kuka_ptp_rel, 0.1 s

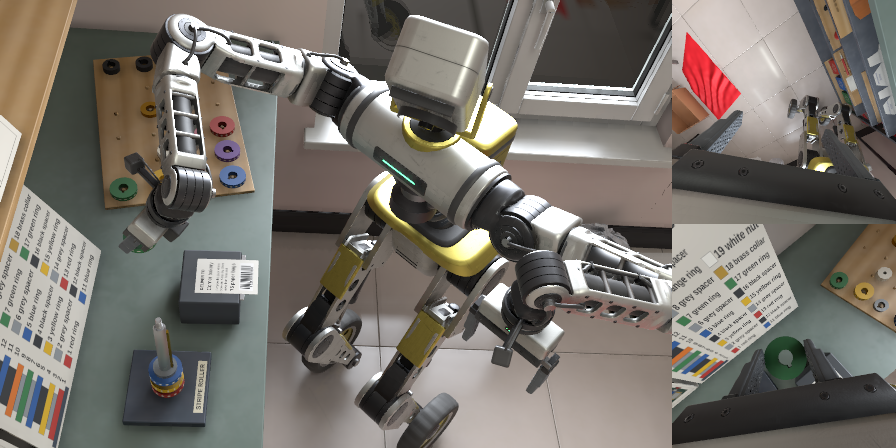R joints 121 32 -113 94 -89 102 127, 489 -240 229, 15 -49 -86, -96 -30 0, 54. L joints 12 105 23 125 124 -108 43, 260 338 286, 0 0 -100, 0 -100 0, 110. Torso joints 354. Base. Camera 916 490 1323, -49 -37 -78, -69 72 9

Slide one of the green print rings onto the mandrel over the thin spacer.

R: PTP_REL {A1 -0.38, A2 -4.18, A3 0.72, A4 -4.67, A5 0.65, A6 0.06, A7 -1.94}
R: GRIP(44.1)
L: PTP_REL {A1 0.07, A2 -0.19, A3 -0.09, A4 0.07, A5 -0.13, A6 -0.07, A7 0.04}
